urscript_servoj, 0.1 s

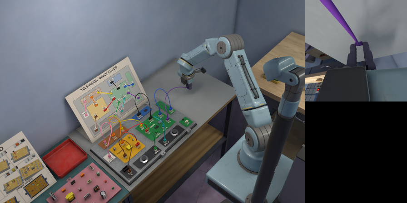R joints 28 48 20 94 -46 52 -82, 593 -166 76, -2 -12 -99, 98 -21 0, 15. Torso joints 573. Base. Camera -267 877 1343, 53 -46 -71, -71 -70 -7
servoj([0.4923, 0.8311, 0.3571, 1.6399, -0.7954, 0.9066, -1.4288])
rq_move(202)
set_torso([0.573])
set_base([0.000, 0.000, 0.0000])

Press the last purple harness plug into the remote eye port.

servoj([0.6019, 0.7916, 0.4223, 1.7111, -0.6425, 0.8462, -1.3360])
rq_move(254)
